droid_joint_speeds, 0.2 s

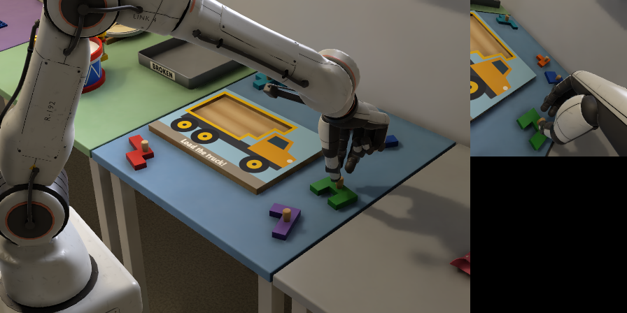R joints 23 15 108 32 45 -88, 627 -124 60, -1 0 -100, 92 39 -1, 19, tips 21 47 176, 33 87 178, 9 87 178, -14 57 94, -30 55 84. Torso joints 328. Base. Camera -196 -945 870, 47 68 -56, 81 -59 -2

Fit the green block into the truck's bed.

[0.01, 0.08, 0.09, 0.19, -0.13, -0.16, 0.91, 0.001, 0.015, -0.002, 0.000, -0.019, -0.004, 0.000, -0.012, -0.002, 0.002, 0.002, -0.006, 0.000, 0.000, 0.000, 0.000, 0.000, 0.000, 0.00]
